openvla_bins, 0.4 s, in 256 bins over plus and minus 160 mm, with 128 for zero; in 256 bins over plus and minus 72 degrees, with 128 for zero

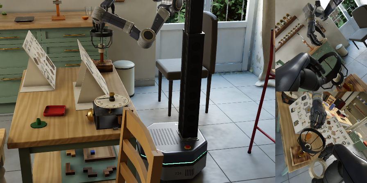R -192 -495 2512, 0 93 37, -60 30 -74, 53, tips 15 10 124, 24 78 125, 6 78 125, -10 43 56, -22 42 50. L -223 -375 2320, -7 68 73, 5 73 -68, 5, tips 14 -37 124, 20 -58 126, 4 -57 125, -13 -64 121, -27 -57 109. Base. Camera 1576, 1 -93 -36

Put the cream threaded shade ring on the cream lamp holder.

110 148 74 128 69 105 101 128 128 128 128 128 128 128 128 128 128 128 128 128 128 128 142 135 76 112 84 103 145 129 150 128 128 109 128 128 106 128 128 108 128 127 108 129 128 128 128
